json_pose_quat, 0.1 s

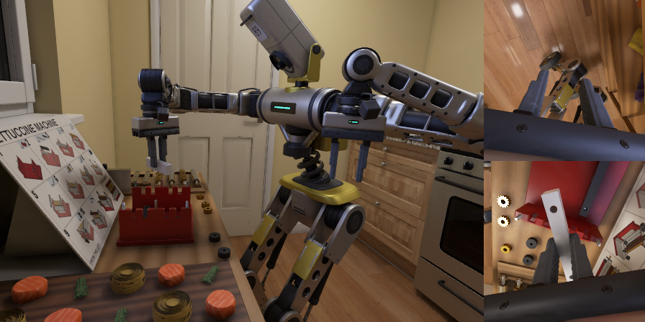R 485 -51 158, -4 2 -100, 99 17 -4, 15. L 220 340 197, 0 0 -100, 64 -77 0, 40. Base. Camera 709 703 341, -53 -82 -22, -84 54 5
{"right": {"position": [0.485, -0.051, 0.158], "rotation": [0.021, -0.646, -0.763, 0.007], "gripper": 0.015}, "left": {"position": [0.220, 0.340, 0.197], "rotation": [0.001, 0.940, 0.341, 0.001], "gripper": 0.040}, "base": [0.000, 0.000, 0.000]}

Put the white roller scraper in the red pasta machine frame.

{"right": {"position": [0.479, 0.005, 0.136], "rotation": [0.011, -0.733, -0.680, 0.004], "gripper": 0.000}}
